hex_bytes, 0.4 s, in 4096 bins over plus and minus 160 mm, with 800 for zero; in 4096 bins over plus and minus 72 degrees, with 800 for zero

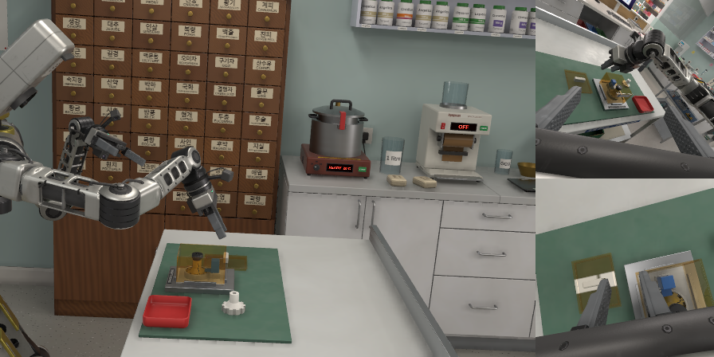R -84 569 1684, 47 88 2, 4 1 -100, 38. L -365 426 1856, 77 24 -59, -49 -38 -79, 110. Camera 1540, 2 24 97, 100 -7 0

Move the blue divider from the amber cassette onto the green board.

734AD3876803810800A728007FF7FF800800800000
